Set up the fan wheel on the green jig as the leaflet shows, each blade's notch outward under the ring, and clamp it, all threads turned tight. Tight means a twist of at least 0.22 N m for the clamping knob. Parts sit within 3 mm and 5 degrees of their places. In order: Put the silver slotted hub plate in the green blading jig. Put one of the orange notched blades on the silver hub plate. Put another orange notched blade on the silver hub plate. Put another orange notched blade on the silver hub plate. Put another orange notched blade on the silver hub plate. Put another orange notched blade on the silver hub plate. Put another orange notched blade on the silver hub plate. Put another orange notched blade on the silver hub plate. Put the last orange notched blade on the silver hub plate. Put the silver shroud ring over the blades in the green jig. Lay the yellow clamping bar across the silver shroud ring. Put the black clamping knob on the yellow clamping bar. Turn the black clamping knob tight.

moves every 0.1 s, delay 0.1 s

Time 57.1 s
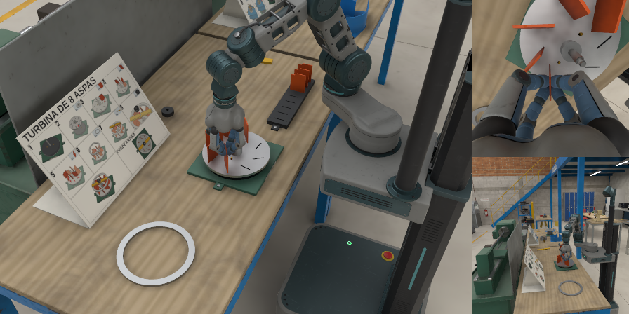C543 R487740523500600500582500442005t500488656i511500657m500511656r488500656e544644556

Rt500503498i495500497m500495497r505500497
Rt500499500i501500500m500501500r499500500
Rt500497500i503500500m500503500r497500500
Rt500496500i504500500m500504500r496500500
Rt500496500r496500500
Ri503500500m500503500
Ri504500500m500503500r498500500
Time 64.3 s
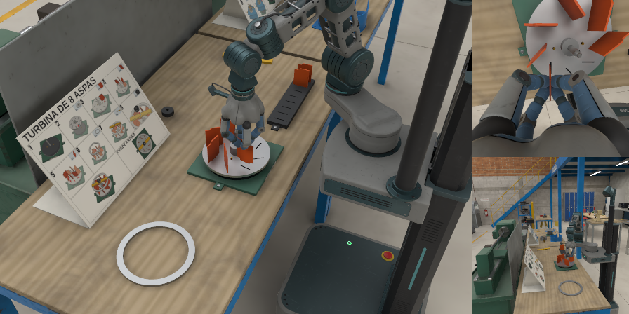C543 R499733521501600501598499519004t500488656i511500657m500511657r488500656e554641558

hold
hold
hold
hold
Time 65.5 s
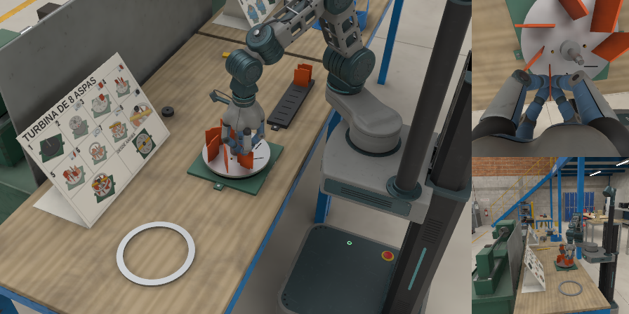C543 R499738522500600500598500518004t500488656i511500657m500511657r488500656e553641558

R500504500
R500504500
R500503500
hold
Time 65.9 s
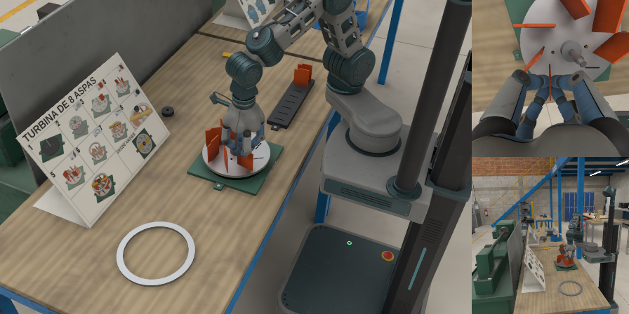C543 R499740522500600500598500518004t500488656i511500657m500511657r488500656e552642558

hold
Rt500506497i490499494m500489494r510499495
Rt500499500i501500500m500499500r501500500
Rt500498500i502500500m500502500r498500500
Rt500496500i504500500m500504500r496500500
Rt500496500i504500500m500504500r496500500
Rm500503500r496500500
Rt500499500m500502500
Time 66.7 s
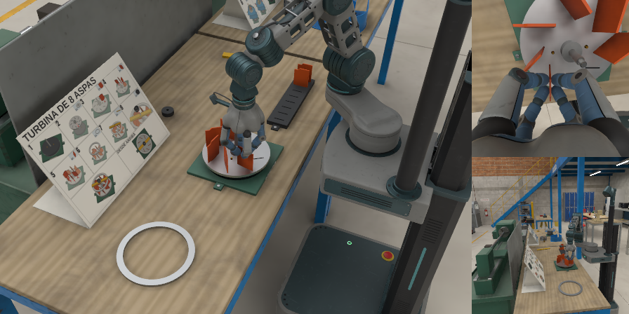C543 R499740522500600500598500518013t500483656i516500657m500515657r484500657e552642558

Rt500499500i503500500m500503500r498500500
R500493500t500498501m500503500r498500500
R500480500i503500500m500503500
R504469508500503500500t500498501r499500501
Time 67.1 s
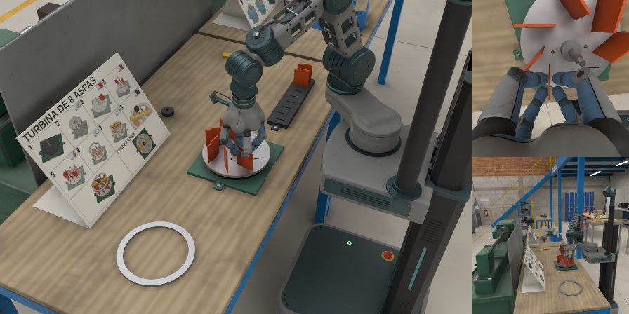C543 R499738522500600500598500518018t500482657i519500657m500518657r481500657e553641558

R510464520500509500500
R517472535500520500500
R523487547500531499500
R527499554500539499500
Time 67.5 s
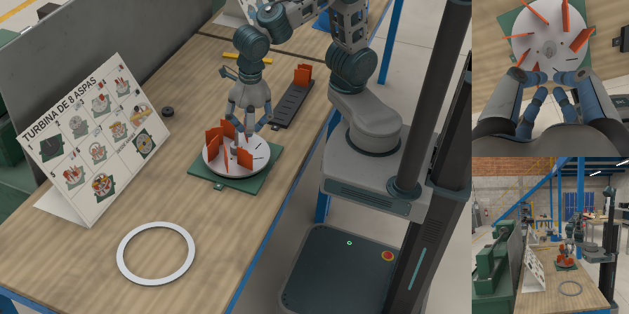C543 R503726530499600500600501504020t500480657i520500657m500520657r480500658e562638565

R527502554500544499500
R526502551500547499500
R524502549501547499500
R523503547501547499500
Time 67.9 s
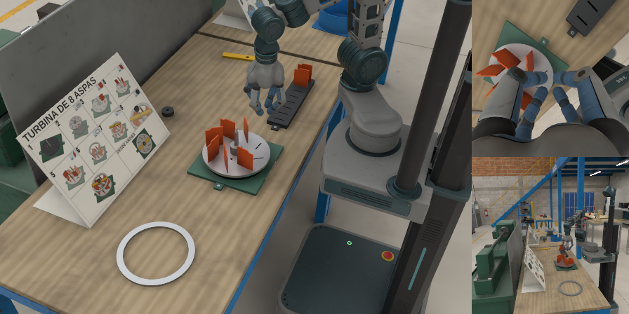C543 R516726555500600499578500437021t500480657i520500657m500520657r480500658e579636574

R522503545500547500500
R522502544500547500500
R522501544500547499500
R522502545500547499500
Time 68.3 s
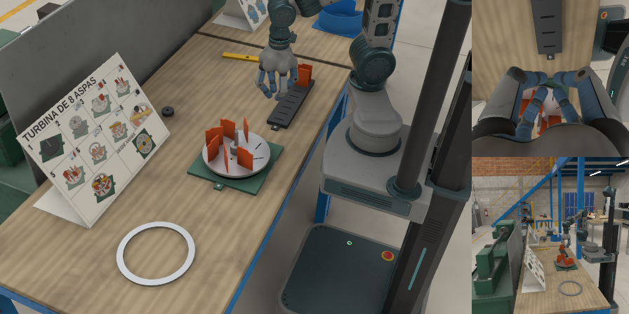C543 R525727574499600499519500402021t500480657i520500657m500520657r480500658e592636577

R522502545501547499500
R523502547501547499500
R524503549500547500500
R526503552500546500500
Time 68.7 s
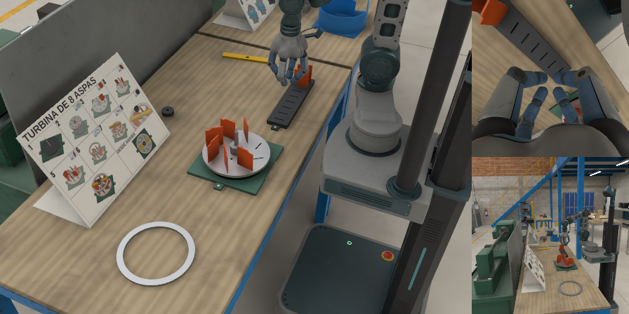C543 R535728594500600500451500413021t500480657i520500657m500520657r480500658e599636577

R527502554501544500500e505501505
R527506555501537499500e501502510
R528513554501528500500
R521521545501517500500
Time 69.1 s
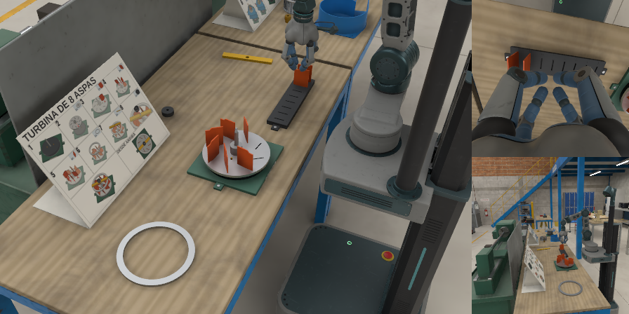C543 R547731617500600499410500456021t500480657i520500657m500520657r480500658e601636579

R512529528501507500500
R505530513
R501525503
R500516500
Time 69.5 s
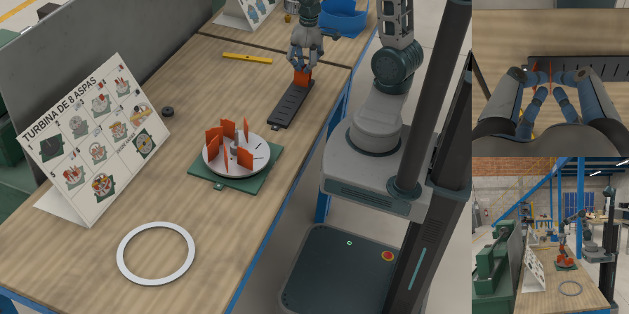C543 R552742627500600499406500466021t500480657i520500657m500520657r480500658e597638585

hold
hold
R499500499
hold
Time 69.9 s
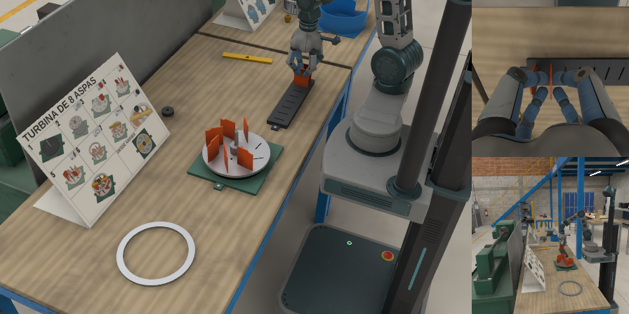C543 R552745627500600500406500465021t500480657i520500657m500520657r480500658e595638587

Rt500505500i496500500m500496500r506500500
hold
Rt500505500i496500500m500496500r506500500
Rt500505500i496500500m500496500r506500500
